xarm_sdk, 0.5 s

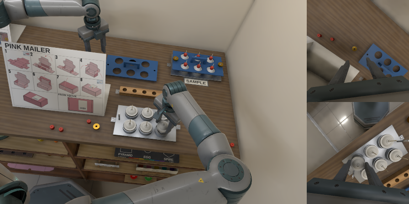R 623 -267 76, 0 0 -100, 26 97 0, 55. L 732 202 132, 0 0 -100, 97 -26 0, 67. Base. Camera 171 -388 950, 50 22 -84, 55 -83 12
right.set_servo_cartesian([623.3, -266.7, 76.0, 180.0, 0.2, 164.9])
right.set_gripper_position(363)
left.set_servo_cartesian([732.0, 202.3, 131.7, -179.9, -0.1, 74.8])
left.set_gripper_position(443)
base.move(0.0, 0.0, 0.0)

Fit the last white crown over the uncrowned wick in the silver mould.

right.set_servo_cartesian([623.0, -266.7, 47.8, 180.0, 0.2, 164.9])
right.set_gripper_position(298)
left.set_servo_cartesian([732.2, 202.2, 131.6, -179.9, -0.1, 74.8])
base.move(-0.1, 0.1, 0.0)
